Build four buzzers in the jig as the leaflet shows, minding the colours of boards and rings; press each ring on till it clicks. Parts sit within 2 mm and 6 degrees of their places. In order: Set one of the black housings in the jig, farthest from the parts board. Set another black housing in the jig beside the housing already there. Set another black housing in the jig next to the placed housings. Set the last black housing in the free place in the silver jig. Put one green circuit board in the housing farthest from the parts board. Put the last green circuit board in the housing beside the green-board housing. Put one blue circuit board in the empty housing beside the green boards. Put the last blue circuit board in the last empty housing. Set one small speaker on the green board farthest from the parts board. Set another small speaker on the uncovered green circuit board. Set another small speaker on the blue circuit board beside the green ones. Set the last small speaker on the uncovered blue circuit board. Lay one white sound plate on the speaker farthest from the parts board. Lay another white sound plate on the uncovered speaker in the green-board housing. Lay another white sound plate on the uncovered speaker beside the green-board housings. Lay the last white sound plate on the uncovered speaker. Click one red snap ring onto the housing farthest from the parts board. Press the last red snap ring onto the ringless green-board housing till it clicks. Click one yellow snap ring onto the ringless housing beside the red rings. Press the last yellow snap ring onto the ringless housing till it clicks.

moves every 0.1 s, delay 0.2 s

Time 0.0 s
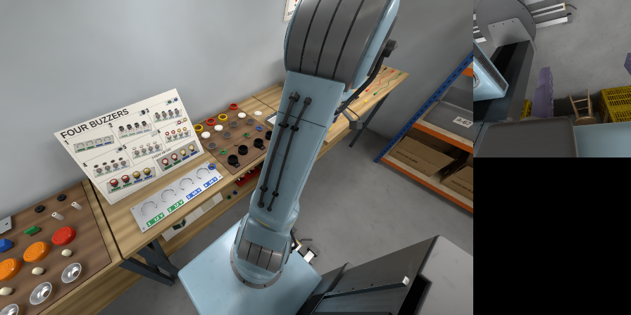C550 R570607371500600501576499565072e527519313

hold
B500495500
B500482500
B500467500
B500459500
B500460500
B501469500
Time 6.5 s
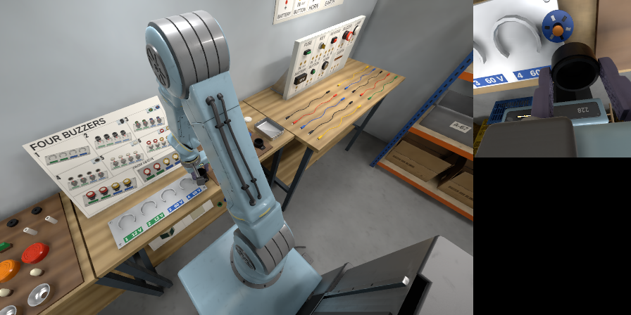C550 R453651349500600500576500565046e476528319

R448498463
R449498463
R450498463
R449498463
R450498464
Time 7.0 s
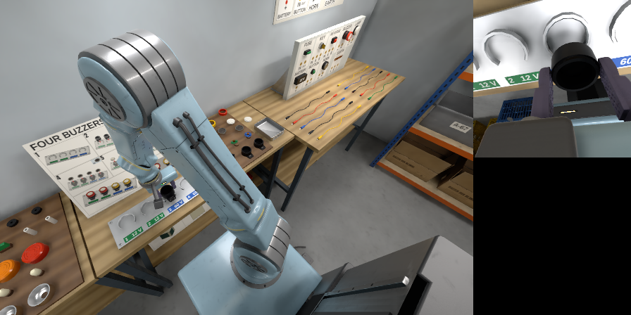C550 R422650326500600500576500565046e462531305

R452498465
R458501469
R472508480
R487514491
R495511497
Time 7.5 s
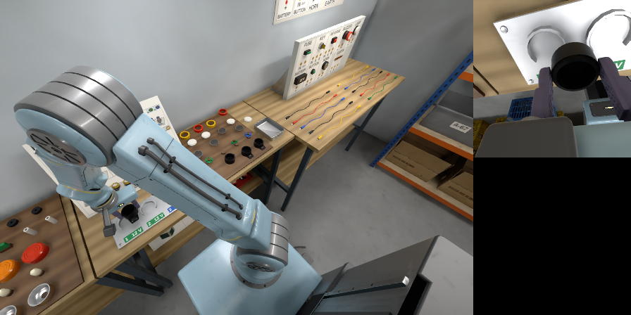C550 R399651310500600500576500565046e450538295

hold
hold
hold
hold
R500503500
R499506499
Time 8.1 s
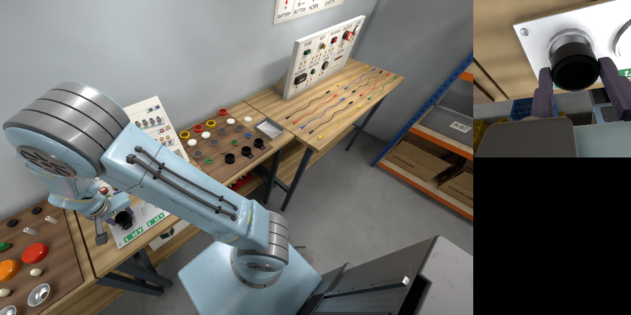C550 R398653309500600500576500565046e448540295

R499508499500499500500
R500509499
R500509500
R500507500
R500504500
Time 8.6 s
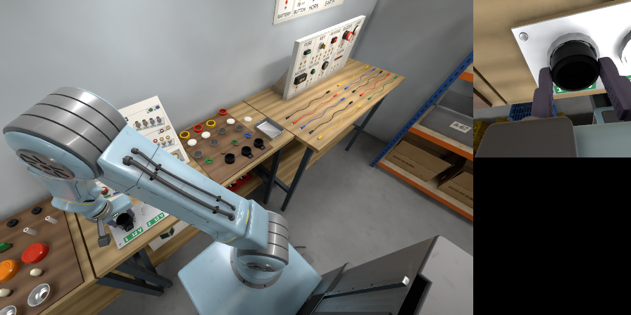C550 R397658308500600500575500566046e445542296

hold
hold
hold
R500500500500500500510
R500500500500500500506
hold
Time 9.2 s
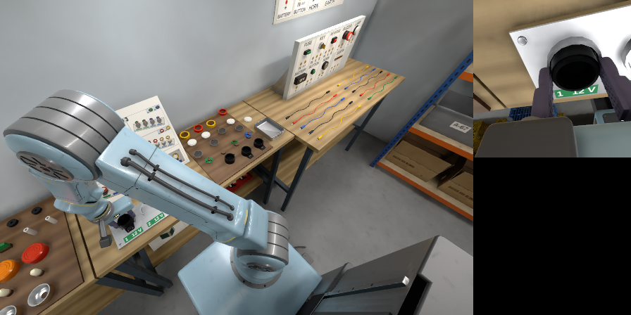C550 R397659308500600500575500566049e445543296

hold
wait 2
R500499500
R499497499
R499487499
R501477501
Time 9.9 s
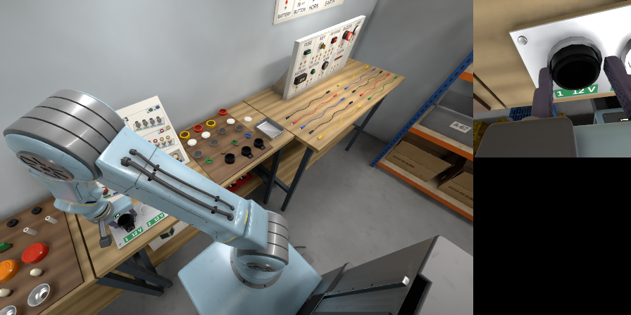C550 R397658308500600500575500566052e445542296

R512473509
R524479519
R537488529
R547496536500500500503
R552500540500501500503
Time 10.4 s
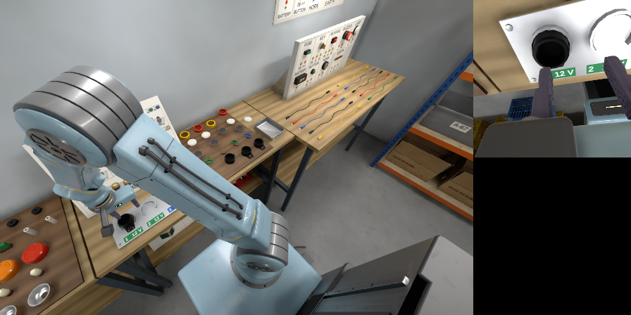C550 R407647316500600500575500566052e456534299

R551500539
R552500540
R552500539
R552501539
R550500539
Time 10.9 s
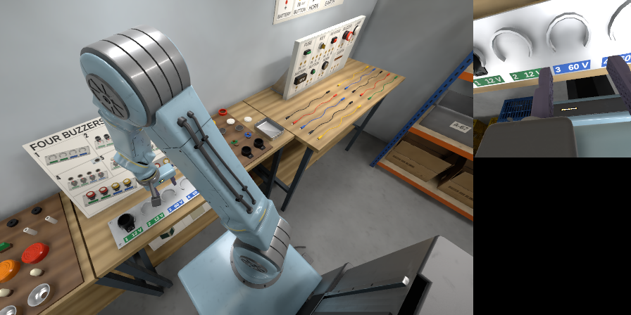C550 R435647338500600500576500565055e471528311

R551500540
R550500539
R552501540
R551501539
R551500539
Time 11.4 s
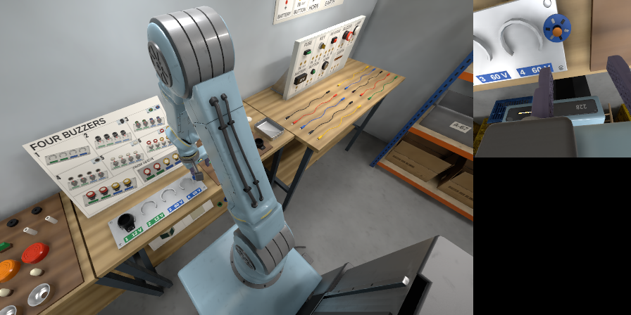C550 R466648361500600500576500565055e486527324

R551500539
R551501539
R551501540
R548501538
R543502533
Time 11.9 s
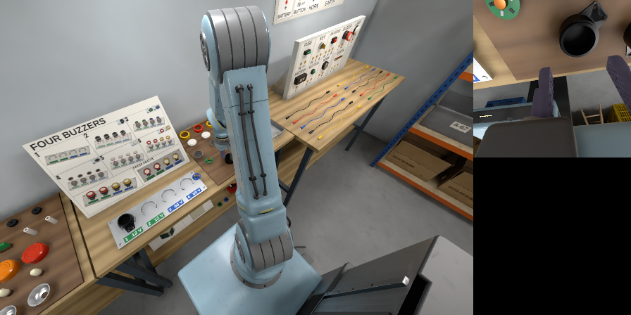C550 R494648383500600500576500565055e501529336

R528509522
R514515511
R504511504
hold
hold
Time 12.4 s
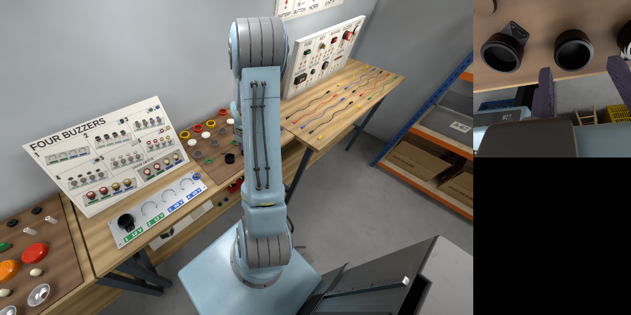C550 R505652391500600500576500565055e508534345

hold
hold
R500507499
R500515499
R500518500
R500515500
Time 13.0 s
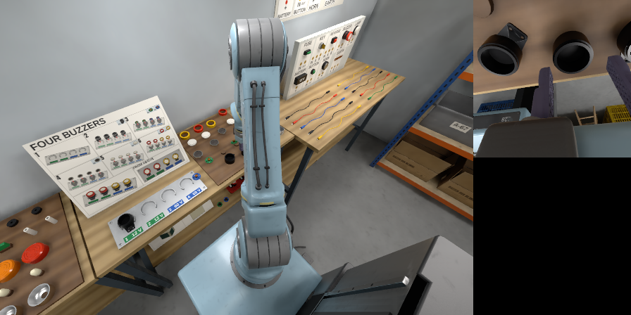C550 R505656391500600500576500565055e507536347

R501509500
R502503501
hold
R500500501
R500500501500500500487
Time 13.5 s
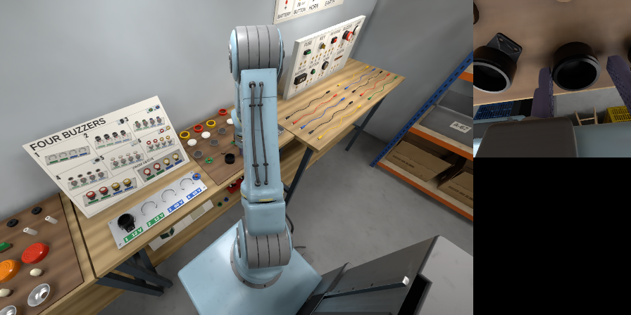C550 R505660391500600500576500565055e508538350

R500500500
hold
hold
R500500500500500500492
hold
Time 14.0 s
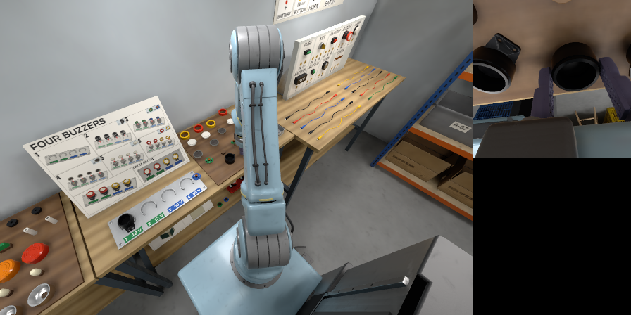C550 R505660391500600500576500565046e508538350

hold
R500500500500500500504
hold
hold
hold
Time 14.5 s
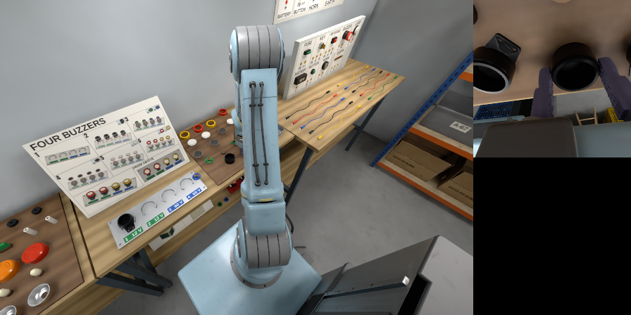C550 R505660391500600500576500565046e508538350

hold
R499488500
R497477498
R486473489
R473477480
R460485470
R454494465
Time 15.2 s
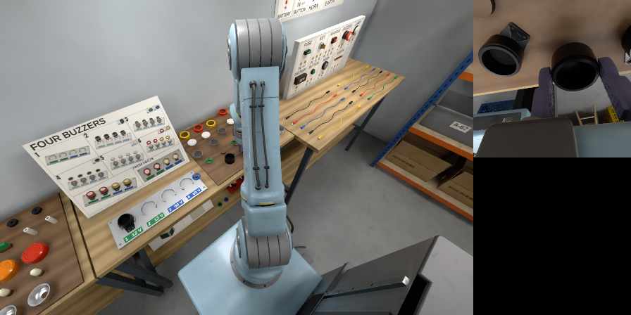C550 R501651388500600500576500565046e504531340

R449498462
R450498462
R449498462
R449498462
R450498462
